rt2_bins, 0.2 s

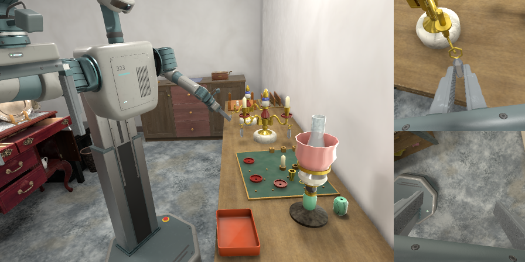R 454 -478 442, 0 0 -100, 0 -100 0, 128. L 159 672 73, 42 51 -75, 77 -64 -1, 15. Base. Camera 928 -608 594, -59 72 -37, 79 60 -9

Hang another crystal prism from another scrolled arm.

0 128 128 128 128 128 128 0 129 132 124 130 129 130 255 128 128 128
